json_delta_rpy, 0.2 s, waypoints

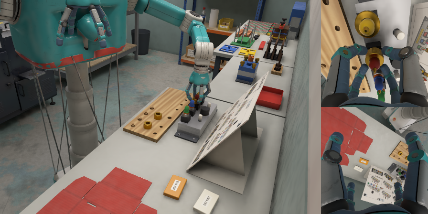R 416 -199 1242, 0 0 -100, 0 100 0, 126, tips 0 -73 123, 72 0 123, 0 72 123, -72 0 123. L 458 303 901, 1 -1 -100, 61 79 0, 39, tips 0 26 123, 26 0 123, 0 -26 123, -26 0 123. Base. Camera 1009 -571 1434, -57 65 -50, 73 68 6

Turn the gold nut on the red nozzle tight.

{"right": {"position": {"x": 0.1, "y": 0.0, "z": 0.0}}, "left": {"position": {"x": 0.2, "y": 0.5, "z": -0.1}, "rotation": {"roll": -0.2, "pitch": 0.5, "yaw": 29.0}, "grip": 0.30, "thumb": {"thumb_x": 0.0, "thumb_y": -0.6, "thumb_z": 0.0}, "index": {"index_x": -1.4, "index_y": 0.0, "index_z": 0.0}, "middle": {"middle_x": 0.0, "middle_y": 1.9, "middle_z": 0.0}, "ring": {"ring_x": 1.4, "ring_y": 0.0, "ring_z": 0.0}}, "base": {"forward": -0.1, "left": 0.0, "turn_left": 0.0}}
